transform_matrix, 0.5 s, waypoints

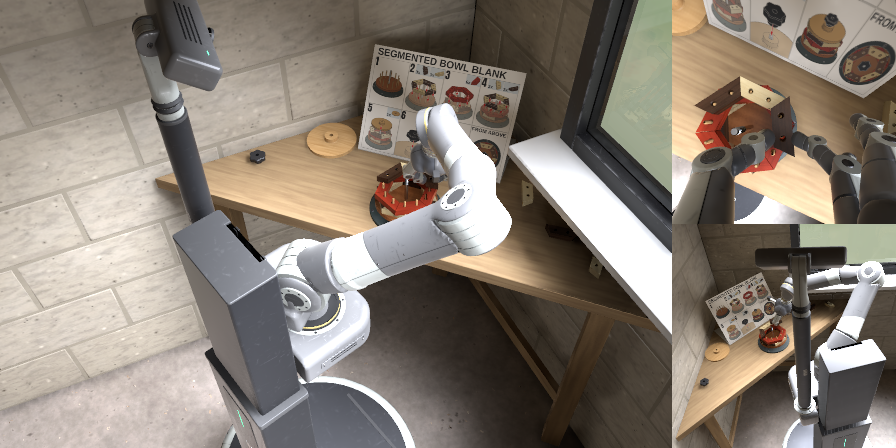R 541 143 126, 25 28 -93, 79 -62 3, 20, tips 0 -24 175, 30 94 176, 0 20 177, -30 94 177. Base. Camera -349 -732 1355, 37 55 -75, 79 -61 -6
matrix: 0.563 0.787 0.251 0.541 0.738 -0.616 0.276 0.143 0.372 0.030 -0.928 0.126; gripper: 0.020; thumb: 0.000 -0.024 0.175; index: 0.030 0.094 0.176; middle: 0.000 0.020 0.177; ring: -0.030 0.094 0.177
base: 0.000 0.000 0.000

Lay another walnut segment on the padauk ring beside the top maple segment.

matrix: 0.566 0.782 0.262 0.541 0.734 -0.622 0.271 0.142 0.376 0.039 -0.926 0.123; gripper: 0.006; thumb: 0.000 -0.013 0.171; index: 0.030 0.093 0.177; middle: 0.000 0.003 0.170; ring: -0.030 0.092 0.177
